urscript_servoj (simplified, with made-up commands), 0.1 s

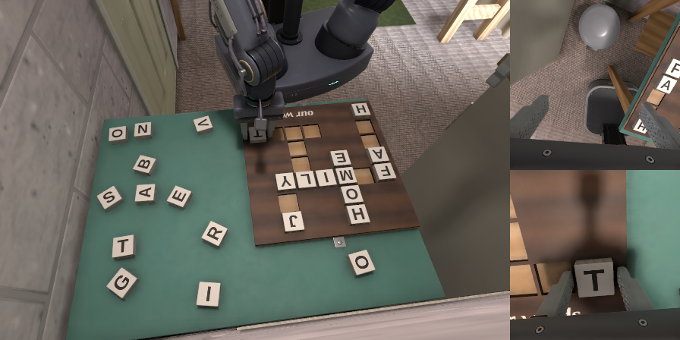R joints 9 9 3 134 -33 40 36, 303 -255 29, 0 0 -100, -27 -96 0, 53. L joints -17 25 -7 73 -17 87 13, 501 200 244, 0 0 -100, 0 -100 0, 110. Torso joints 482. Base. Camera 697 -434 615, -44 20 -88, 38 92 1
right: servoj([0.1583, 0.1655, 0.0579, 2.3309, -0.5796, 0.6962, 0.6328])
right: rq_move(132)
left: servoj([-0.2971, 0.4309, -0.1145, 1.2682, -0.2964, 1.5168, 0.2184])
left: rq_move(0)
set_torso([0.482])
set_base([0.000, 0.000, 0.0000])

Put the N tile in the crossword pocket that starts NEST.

right: servoj([0.1538, 0.1349, 0.0676, 2.3241, -0.5534, 0.7322, 0.6131])
left: servoj([-0.2973, 0.4300, -0.1145, 1.2693, -0.2965, 1.5164, 0.2186])
set_base([0.000, 0.000, 0.0005])
